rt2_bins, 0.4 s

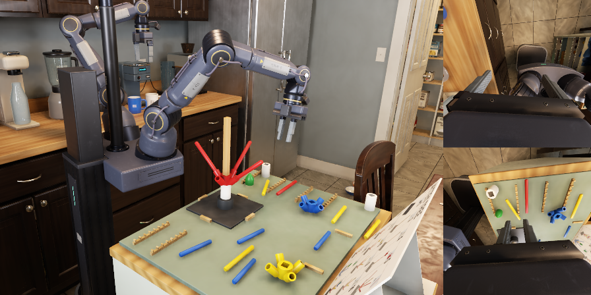R 356 -532 194, -25 -3 -97, 17 -99 -1, 25. L 250 250 407, 0 0 -100, 0 -100 0, 110. Base. Camera -619 -1285 580, 63 70 -33, 75 -66 2

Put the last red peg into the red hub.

0 150 109 66 119 174 128 196 128 128 128 128 128 128 0 128 128 128
